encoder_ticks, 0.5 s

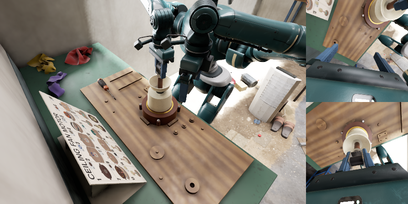R joints 135 3 -114 91 -43 75 84, 385 44 1076, 0 0 -100, -23 -97 0, 34. L joints 130 46 -104 97 -61 102 -20, 427 225 1139, -1 0 -100, -95 -33 1, 110. Torso joints 360. Base. Camera 784 460 1485, -46 -54 -71, -75 66 -1
3586,2085,747,3082,1555,2896,3005,34,3524,2574,862,3153,1356,3204,1816,110,360,0,0,2048

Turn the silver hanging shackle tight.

3691,2025,619,3080,1719,2821,3573,29,3524,2574,862,3153,1356,3205,1815,110,359,0,0,2048
